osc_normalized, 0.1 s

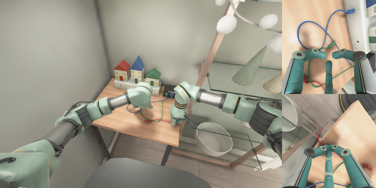R 533 -92 16, 0 -1 -100, -14 99 -1, 0, tips 0 -8 146, 5 2 147, -6 2 147. L 604 110 51, 51 8 -86, 85 13 51, 20, tips 0 18 133, 15 -9 133, -15 -9 133. Base. Head 12 43. Camera 107 17 611, 71 15 -69, 21 -98 0

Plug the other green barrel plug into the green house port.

[0.000, 0.000, 0.000, 0.000, 0.000, 0.000, 0.96, 0.000, 0.000, 0.000, 0.000, 0.000, 0.000, 0.000, 0.000, 0.000, 0.047, 0.015, -0.027, 0.000, 0.001, 0.014, 0.72, 0.000, 0.000, 0.000, 0.000, 0.000, 0.000, 0.000, 0.000, 0.000, 0.000, 0.000, 0.000, 0.000, 0.000]
